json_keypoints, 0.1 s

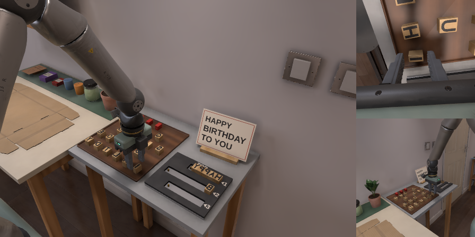R 470 -4 43, -1 0 -100, 100 -8 -1, 38. Base. Camera 15 -483 645, 68 48 -56, 58 -81 2
{"arm": {"points": [471.0, -3.8, 162.8, 441.4, -1.5, 42.9, 499.2, -5.9, 42.6]}, "base": [0.0, 0.0, 0.000]}

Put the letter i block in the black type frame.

{"arm": {"points": [471.2, -4.6, 150.2, 441.6, -2.2, 30.4, 499.4, -6.6, 30.1]}, "base": [0.0, -0.2, 0.000]}
